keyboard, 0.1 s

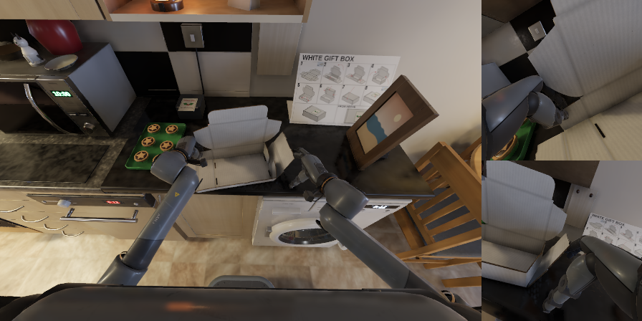R 183 525 367, -38 83 40, 3 -42 91, 96, tips 17 -11 122, 29 105 124, 6 105 124, -13 40 67. L -160 533 452, 20 91 36, 16 33 -93, 0, tips 17 -40 123, 24 -53 125, 6 -53 124, -14 -43 56. Base. Head 1 52. Camera 590, 0 79 61, 100 0 0

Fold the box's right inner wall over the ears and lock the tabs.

R> a8 r2 s4 i2 e4 l1
